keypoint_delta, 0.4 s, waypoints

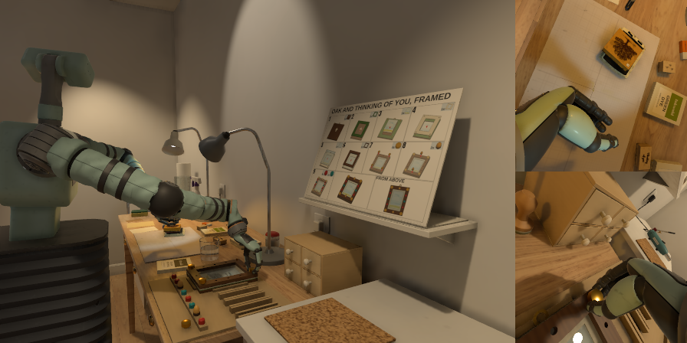R -18 397 995, 1 100 0, 74 0 -67, 15, tips 12 25 105, 18 52 106, 3 52 106. L -357 333 1387, 88 42 23, 47 -85 -24, 13, tips 10 -16 105, 17 -43 105, 3 -42 105. Base. Camera 445, 0 9 100, 100 1 0

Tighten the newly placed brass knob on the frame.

R500496500495501501502501495t500499500i500501500m500501500 L500500500498504500502497498t500500500i500501500m500501500 B500500500
